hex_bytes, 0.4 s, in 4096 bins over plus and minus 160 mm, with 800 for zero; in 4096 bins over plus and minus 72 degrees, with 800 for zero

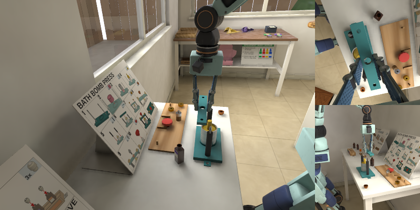R 141 353 592, 0 100 1, -97 0 23, 29. Base. Camera 533, -3 50 86, 100 5 0

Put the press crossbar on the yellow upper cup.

7EB764806800800800FFF800800800
